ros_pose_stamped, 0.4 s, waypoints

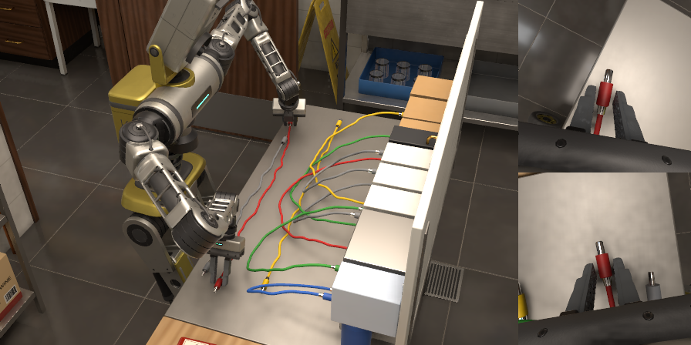R 236 -239 17, 3 -43 -90, -100 -8 0, 23. L 167 525 15, -11 41 -90, 97 26 0, 23. Base. Camera 812 -1283 1297, -31 72 -62, 93 36 -4
right_pose: {position: {x: 0.2356, y: -0.2387, z: 0.0170}, orientation: {x: 0.716, y: -0.662, z: 0.161, w: 0.149}}
right_gripper: {position: 0.0230}
left_pose: {position: {x: 0.1671, y: 0.5248, z: 0.0155}, orientation: {x: -0.595, y: -0.773, z: -0.132, w: 0.176}}
left_gripper: {position: 0.0231}
base: {forward: 0.0000, left: 0.0000, turn_left: 0.000}

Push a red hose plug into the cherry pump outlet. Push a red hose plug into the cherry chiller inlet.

right_pose: {position: {x: 0.2356, y: -0.2387, z: 0.0170}, orientation: {x: 0.717, y: -0.662, z: 0.161, w: 0.149}}
right_gripper: {position: 0.0000}
left_pose: {position: {x: 0.1671, y: 0.5248, z: 0.0165}, orientation: {x: -0.595, y: -0.773, z: -0.132, w: 0.175}}
left_gripper: {position: 0.0000}
base: {forward: 0.0001, left: 0.0000, turn_left: 0.000}
